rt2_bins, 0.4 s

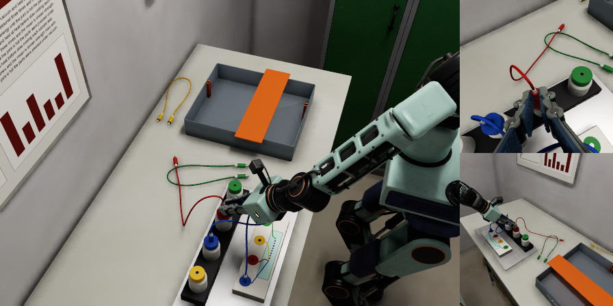R 450 311 132, 67 -18 -72, -25 -97 0, 11. Base. Camera 219 967 1105, 22 -63 -74, -94 -33 0

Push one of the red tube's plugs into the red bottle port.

0 128 128 119 128 132 108 255 128 128 128
